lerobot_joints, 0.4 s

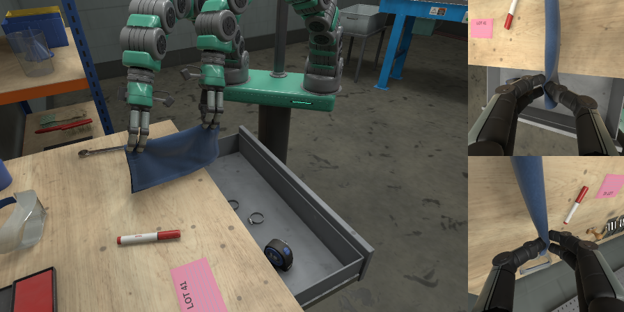R joints 2 19 -3 6 2 22 -40, 922 -184 294, 52 0 -85, 62 69 38, 2, tips 0 -9 143, 12 10 145, -12 10 145. L joints -9 14 -10 11 5 22 68, 777 -53 294, 42 -1 -91, -67 -68 -30, 0, tips 0 7 144, 12 -9 146, -12 -10 146. Camera 1422 225 694, -77 -25 -59, -29 96 -3
{"right_j1.pos": 2.4, "right_j2.pos": 19.0, "right_j3.pos": -3.1, "right_j4.pos": 6.2, "right_j5.pos": 1.5, "right_j6.pos": 22.2, "right_j7.pos": -40.0, "right_grip.pos": 1, "right_thumb_x.pos": 0.0, "right_thumb_y.pos": -8.6, "right_thumb_z.pos": 142.6, "right_index_x.pos": 11.5, "right_index_y.pos": 9.8, "right_index_z.pos": 145.2, "right_middle_x.pos": -11.5, "right_middle_y.pos": 10.2, "right_middle_z.pos": 145.2, "left_j1.pos": -8.7, "left_j2.pos": 14.2, "left_j3.pos": -10.4, "left_j4.pos": 11.4, "left_j5.pos": 5.3, "left_j6.pos": 22.2, "left_j7.pos": 67.8, "left_grip.pos": 0, "left_thumb_x.pos": 0.0, "left_thumb_y.pos": 7.4, "left_thumb_z.pos": 143.5, "left_index_x.pos": 11.5, "left_index_y.pos": -8.8, "left_index_z.pos": 145.7, "left_middle_x.pos": -11.5, "left_middle_y.pos": -9.7, "left_middle_z.pos": 146.1}

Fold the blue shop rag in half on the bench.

{"right_j1.pos": 2.5, "right_j2.pos": 21.0, "right_j3.pos": -2.7, "right_j4.pos": 3.2, "right_j5.pos": 0.2, "right_j6.pos": 22.9, "right_j7.pos": -37.2, "right_grip.pos": 0, "right_thumb_x.pos": 0.0, "right_thumb_y.pos": -3.9, "right_thumb_z.pos": 140.6, "right_index_x.pos": 11.5, "right_index_y.pos": 5.5, "right_index_z.pos": 144.0, "right_middle_x.pos": -11.5, "right_middle_y.pos": 5.7, "right_middle_z.pos": 143.7, "left_j1.pos": -6.6, "left_j2.pos": 17.3, "left_j3.pos": -10.2, "left_j4.pos": 6.7, "left_j5.pos": 2.1, "left_j6.pos": 25.1, "left_j7.pos": 65.8, "left_grip.pos": 0, "left_thumb_x.pos": 0.0, "left_thumb_y.pos": 0.7, "left_thumb_z.pos": 140.6, "left_index_x.pos": 11.5, "left_index_y.pos": -1.8, "left_index_z.pos": 142.7, "left_middle_x.pos": -11.5, "left_middle_y.pos": -3.3, "left_middle_z.pos": 143.6}
